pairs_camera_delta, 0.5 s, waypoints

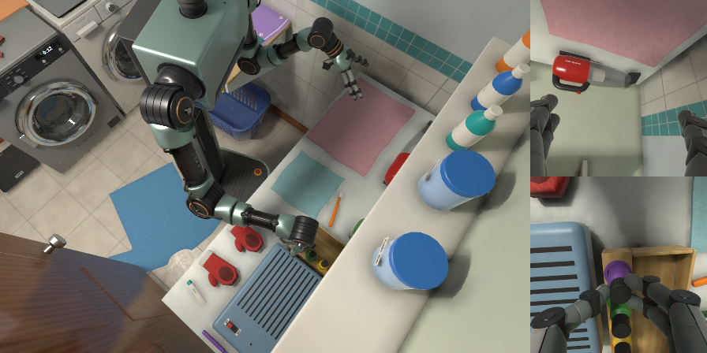R 125 240 1068, 6 37 93, 63 -74 25, 13, tips 0 -16 145, 12 14 146, -12 15 145. L 347 -350 1091, 72 47 51, 33 -88 35, 126, tips 0 75 145, 12 -74 147, -12 -74 147. Base. Camera 2033, 0 -37 -93

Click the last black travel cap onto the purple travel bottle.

R: position x=+0 y=-2 z=-4 grip=-13 thumb thumb_x=+0 thumb_y=+17 thumb_z=-8 index index_x=+0 index_y=-16 index_z=-7 middle middle_x=+0 middle_y=-11 middle_z=-5 | L: position x=+0 y=+0 z=-1 rotation rx=+0.0 ry=+0.1 rz=+0.0 | base forward=+0 left=+0 turn_left=+0.0
